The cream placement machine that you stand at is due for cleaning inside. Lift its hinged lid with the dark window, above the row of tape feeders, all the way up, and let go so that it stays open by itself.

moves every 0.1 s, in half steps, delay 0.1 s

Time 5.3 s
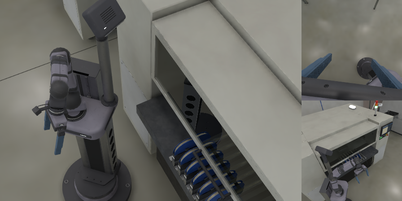C554 R403888477477595478455510589128e408855559

hold
R500496500
R500486500e500484500
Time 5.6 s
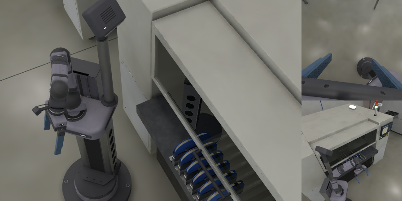C554 R403888477477595478455510589128e408855559

R500470500e500468500
R500458500e500458500
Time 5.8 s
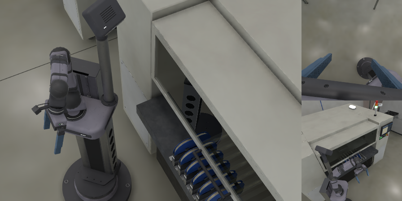C554 R403886477477595478455510589128e408854559

R500448500e502458496
R500448500e502458496
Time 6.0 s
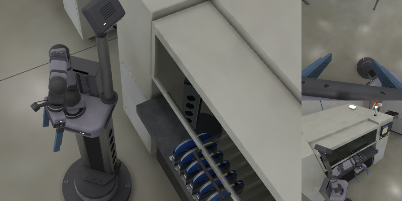C554 R403881477477595478455510589128e408849559

R500456500e501458499
R500462500e499458501
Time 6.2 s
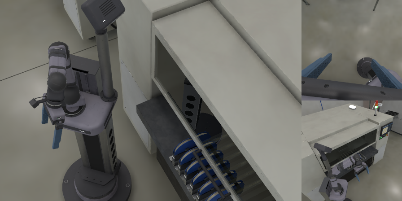C554 R403875477477595478455510589128e408845558

R500458500e500458500
R500456500e500458500
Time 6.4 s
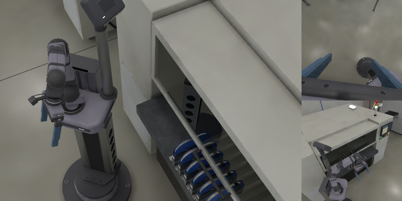C554 R403871477477595478455510589128e408840558

R500458500e500458500
R500462500e499458501
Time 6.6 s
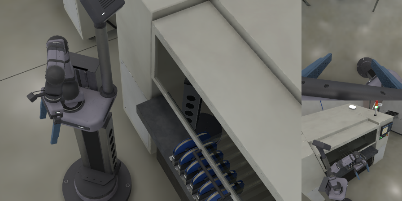C554 R403866477477595478455510589128e408836558

R500462500e500458503
R500468500e498458504
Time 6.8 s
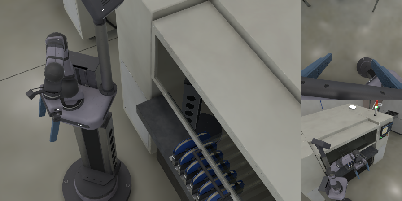C554 R403862477477595478455510589128e408831558

R500480500e500468506
hold
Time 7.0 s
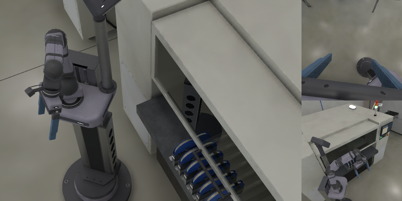C554 R403859477477595478455510589128e408827559

hold
hold
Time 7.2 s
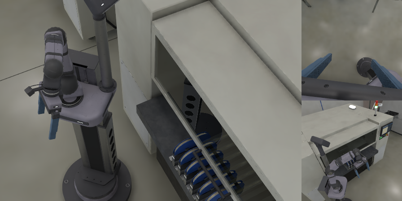C554 R403858477477595478455510589128e408825559

hold
hold
R525514501497502494493
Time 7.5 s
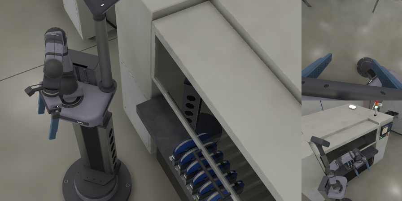C554 R403858477477595478455510589128e408825559

R554530502496504487482
R578542505497506481500
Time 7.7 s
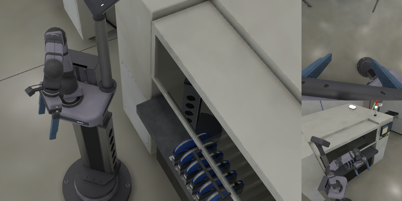C554 R405860477478595477456511589124e408825560

R595548505497510476489
R600554505498512474500
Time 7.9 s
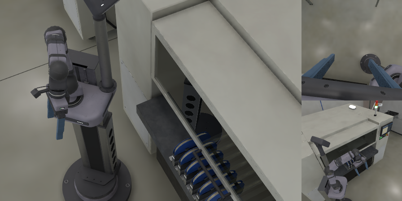C554 R413864477484596476459515590110e407825561

R600554505500512473489
R602554507501514472500
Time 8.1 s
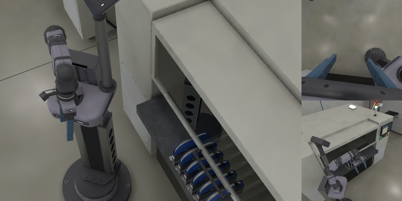C554 R424870477491597476465520591099e407825562

R602554507504516472488
R600556508507516472500
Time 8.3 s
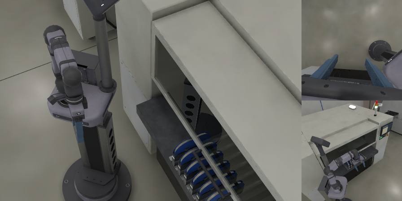C554 R434876478500597476472523593088e406825562

R600556508508516473489
R600554508508518473500
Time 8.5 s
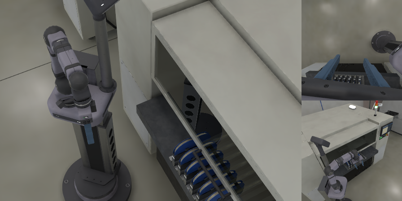C554 R445882478508597478480523595076e407825561

R600554508511520474489
R599554507514522474500
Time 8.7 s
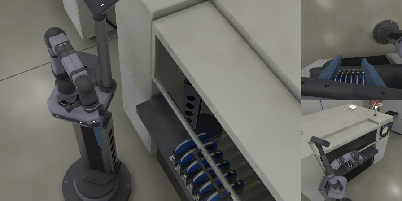C554 R456888479516597481488521597065e408825559

R599556507515522475489
R599556507517524477500
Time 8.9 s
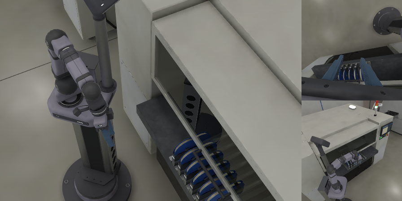C554 R467893480523596484498517598054e410825555

R599554507517524477489
R596554507518526478500
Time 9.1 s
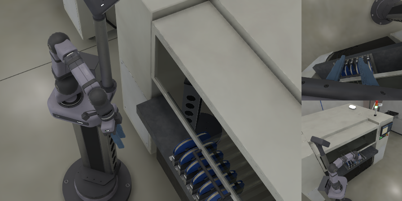C554 R477899481530595487508511599043e413825552

R593554507519526480497
R592554508521526481500
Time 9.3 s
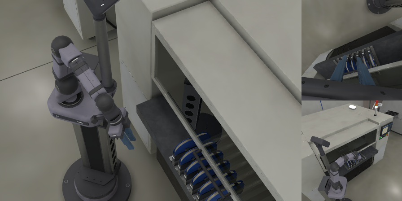C554 R488905481536593490518503598032e417826547

R590552507520526484500
R589552505522526485500
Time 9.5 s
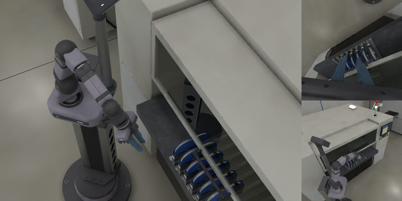C554 R498911482542591494527494596029e421828543

R587552506522528485500
R585552506522528488500
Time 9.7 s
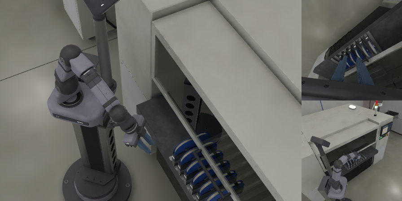C554 R507917483546589497536485592029e427830538

R583550505522528488500
R582550503523528490500
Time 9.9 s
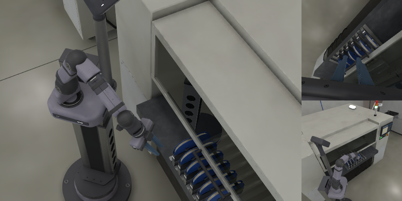C554 R516922483549587499544476586029e432833535

R580552505524528491500
R579552506523528492500
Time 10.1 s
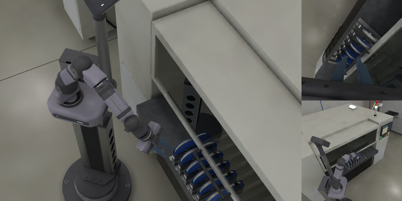C554 R525928484553585501552466579029e438837531

R576552506523528492500
R575554504521530494500
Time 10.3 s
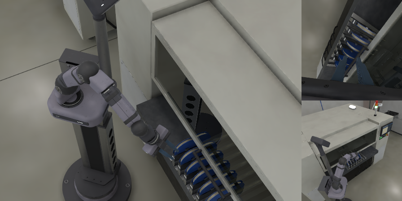C554 R534933485555583503559458569029e444842528

R572554504523530495500
R564550504519526497500
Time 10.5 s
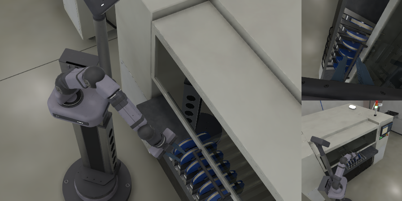C554 R542939485557582504565451559029e449847525

R551542502516522496500
R535532503511516498500
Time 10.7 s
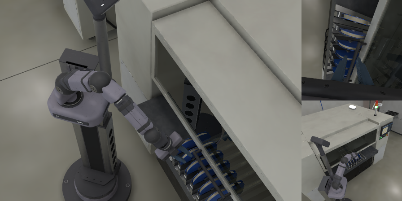C554 R549945485558581505570447548029e454853524

R523524501510510499500
R513514499504506499500
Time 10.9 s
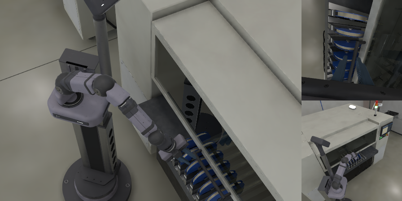C554 R553948486559580505572444541029e457857523

hold
hold
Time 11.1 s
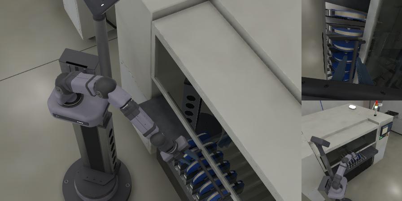C554 R555950486560580506573443537029e458859522

hold
R524516500
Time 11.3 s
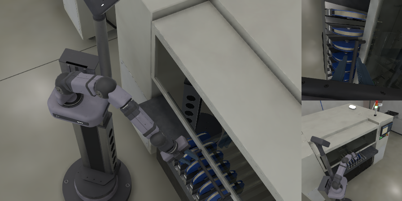C554 R555950486560580505573443537029e458859522

R548536499
R555552501
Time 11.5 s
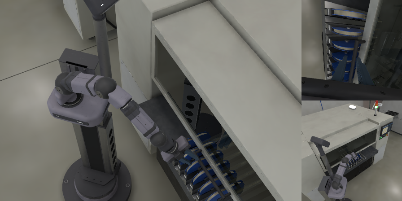C554 R557951486560580505573443538029e460861522

R548552502
R534542504
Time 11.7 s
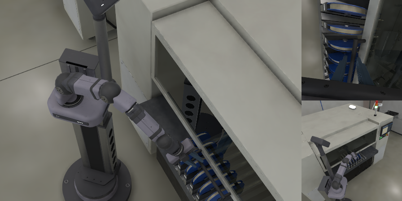C554 R563957486560580506573443538029e464868521

R521528502
R511512500
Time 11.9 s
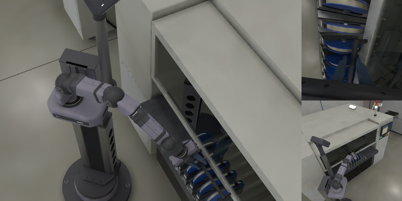C554 R567962486560580506573443538029e467874521

hold
hold
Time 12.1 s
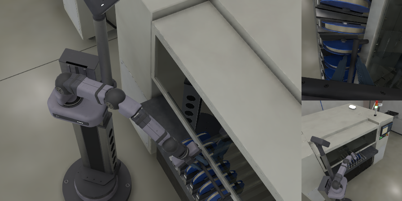C554 R568963486560580506573443538029e467876521

R500500500500500500471
hold
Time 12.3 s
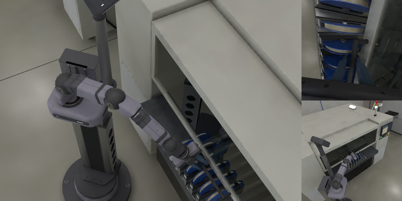C554 R568963486560580505573443538029e467876521

R499502499
hold
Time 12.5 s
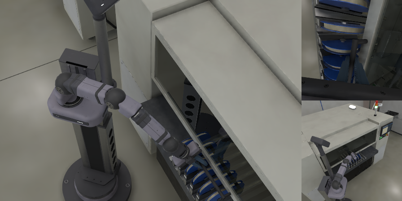C554 R569963486560580505573443538015e468876521

R494502497
R486496491501500499500
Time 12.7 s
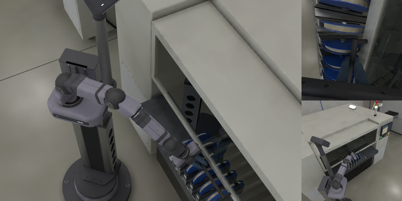C554 R569963486560580505573443538015e467876521

R474486486503500497500
R457466477504502496500
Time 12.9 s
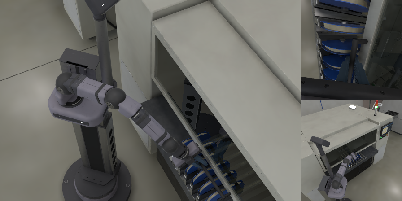C554 R568963486561579506572441538015e467876520

R442446466505502493500
R428420460506502489500
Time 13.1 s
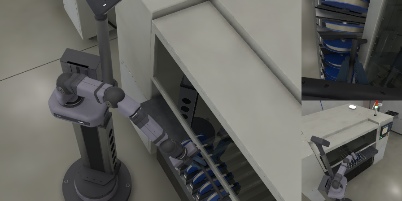C554 R566960485562578507571440537015e465873520

R423402454508502485500
R428394457509504483500
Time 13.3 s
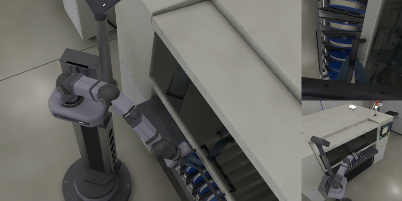C554 R559952481566575509568436536016e461866518

R436392461508506482500
R442388464505506482500
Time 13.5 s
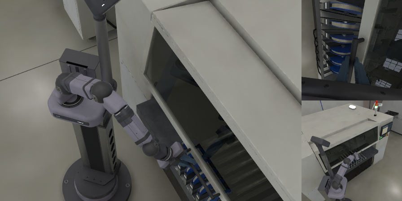C554 R552942478570570511564431534016e454859517

R445380464505508482500
R452374465506508480500
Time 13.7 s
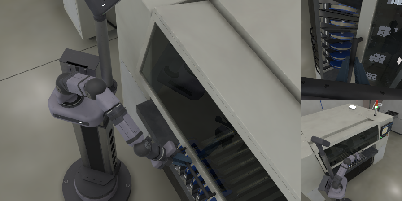C554 R546932475574566512560427532016e448853517

R457372469508508479500
R466368472507508478500
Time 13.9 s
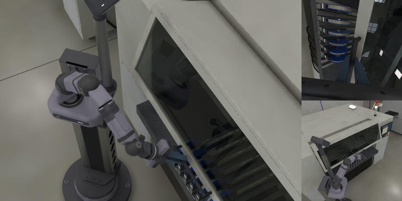C554 R541921472578561513556422529015e443849517

R473364473507510478500
R480360478510510475500
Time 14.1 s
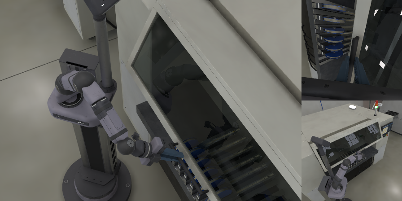C554 R536910470582556513552419527016e438845518

R487358480510510475500
R495356483510510475500
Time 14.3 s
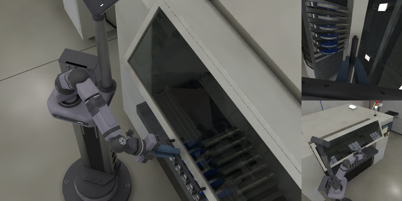C554 R532898468585550513546415524016e434842520

R503354486508510473500
R512354489510510472500
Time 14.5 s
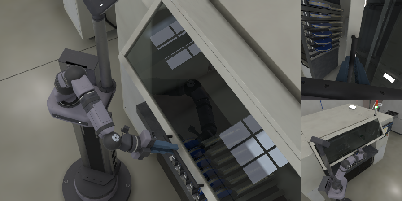C554 R529885467589544513541411521016e431839521

R519356494511510474500
R524358497511510474500
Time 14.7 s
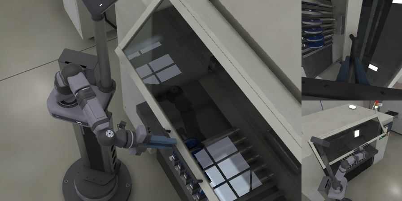C554 R528872466592537513534408518015e428838523

R530358500512510472500
R535362503514510474500
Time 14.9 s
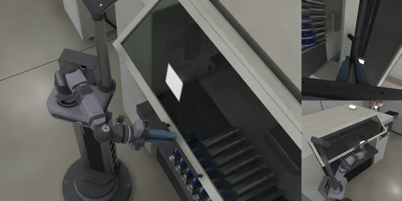C554 R528859465595529511527405515016e427836524

R538364506512510475500
R541366509512512475500
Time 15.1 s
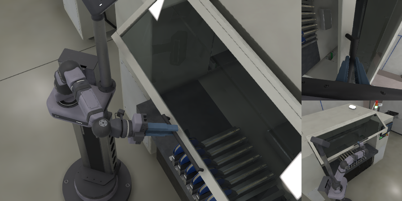C554 R529845466597520510519403511016e426836525

R542370510515512475500
R543372512515510478500
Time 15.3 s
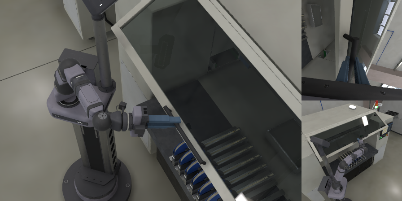C554 R531832466599512507511401507015e426835527

R545374513515510478500
R549374515518510475500
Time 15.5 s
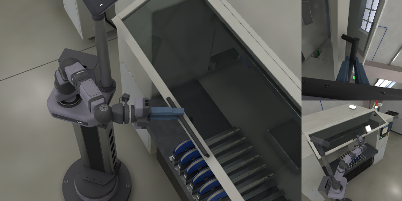C554 R534820468600505505504400504016e426834527

R549380518518510475500
R547396516516508479500
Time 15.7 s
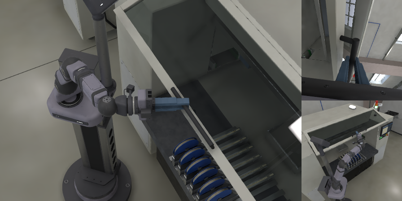C554 R538807470600495502495400499016e428835528

R540414514515508484500
R534432510512508486500
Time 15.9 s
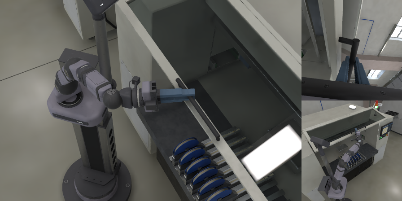C554 R542797472599488500488401496016e430835528

R528446507512506489500
R520464504509504492500
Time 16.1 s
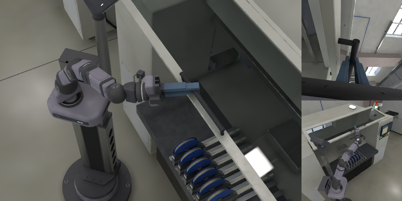C554 R545791473599484497484402493015e432836528

R514476501
R510486499506502497500
